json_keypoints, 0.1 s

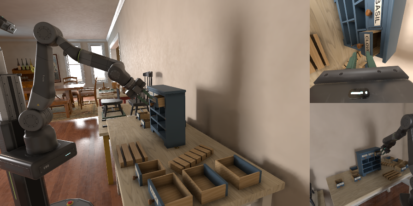R 593 269 1072, 53 47 -71, 53 47 70, 28. Base. Camera 975 -555 1252, -38 90 -21, 93 38 -4
{"arm": {"points": [529.2, 213.0, 1156.8, 579.9, 257.9, 1054.9, 605.2, 280.2, 1088.4]}, "base": [0.0, 0.0, 0.000]}

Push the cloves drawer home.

{"arm": {"points": [539.8, 219.6, 1146.2, 590.3, 264.2, 1044.1, 615.7, 286.6, 1077.5]}}
